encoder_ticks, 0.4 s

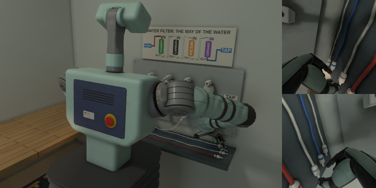R joints 61 51 -84 87 46 -83 88, 552 -313 820, -1 -52 -85, 100 -1 0, 18, tips 13 18 104, 13 60 105, 6 37 62. L joints 35 30 -35 84 24 -93 57, 560 280 822, 1 52 -85, -100 1 0, 16, tips 13 -19 105, 12 -60 106, 6 -36 62. Torso joints 289. Camera -618 -493 1433, 82 49 -28, 52 -86 1
2743,2630,1096,3039,2575,1103,3049,18,13,18,104,13,60,105,6,37,62,2445,2391,1644,3006,2322,991,2702,16,13,-19,105,12,-60,106,6,-36,62,289

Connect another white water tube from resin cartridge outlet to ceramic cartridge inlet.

2742,2625,1075,3028,2553,1136,3046,17,13,18,104,13,60,105,5,37,62,2445,2387,1630,2981,2305,1019,2706,16,14,-19,105,12,-59,106,5,-37,62,290
